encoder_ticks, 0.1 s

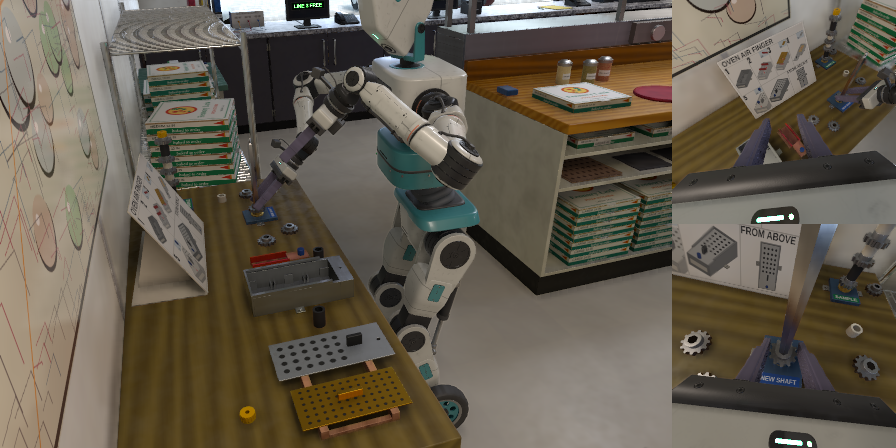R joints 81 37 -112 116 -158 66 97, 536 -118 56, 70 9 -70, 12 -99 0, 50. L joints 73 77 -41 133 -93 77 30, 450 240 346, 64 -31 -71, -44 -90 0, 50. Torso joints 376. Base. Camera 583 1548 818, -16 -87 -46, -98 20 -3
2972,2470,769,3362,245,2797,3149,50,2884,2922,1579,3561,993,2927,2395,50,376,0,0,2048

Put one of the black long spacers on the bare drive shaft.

2971,2485,770,3401,235,2821,3156,50,2850,2972,1577,3568,1003,2877,2362,50,376,0,0,2048
